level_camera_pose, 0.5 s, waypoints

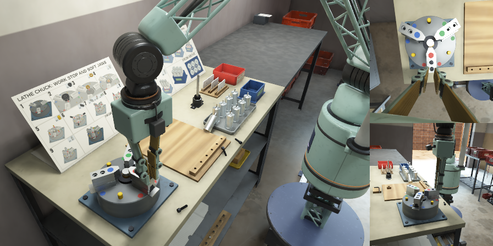R -97 546 518, 0 100 0, 71 0 71, 18. Base. Camera 701, 0 58 81, 100 -1 0
R476636380500600500571500571018 B500500500

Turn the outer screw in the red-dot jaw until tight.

R477637381500600500498500600018
